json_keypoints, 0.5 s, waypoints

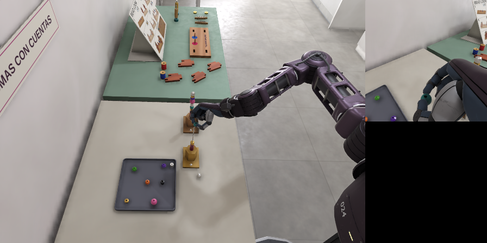R 509 -291 190, 51 45 -74, 65 -76 -2, 5, tips 15 25 90, 15 48 92, 5 38 54, -9 35 48, -18 34 44. Base. Camera 481 272 832, 8 -66 -74, -99 -15 3
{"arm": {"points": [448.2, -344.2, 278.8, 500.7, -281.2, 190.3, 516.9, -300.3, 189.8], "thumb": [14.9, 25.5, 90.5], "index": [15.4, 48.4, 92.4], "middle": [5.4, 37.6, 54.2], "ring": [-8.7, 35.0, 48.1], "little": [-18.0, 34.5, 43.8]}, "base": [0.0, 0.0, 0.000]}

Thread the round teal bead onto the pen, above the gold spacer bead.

{"arm": {"points": [444.3, -343.0, 264.5, 507.4, -276.6, 186.4, 520.2, -291.9, 186.3], "thumb": [14.5, 29.9, 88.7], "index": [16.4, 42.6, 89.3], "middle": [5.5, 37.7, 54.1], "ring": [-8.8, 35.2, 47.8], "little": [-17.7, 33.9, 44.3]}, "base": [-0.2, -0.4, 0.000]}
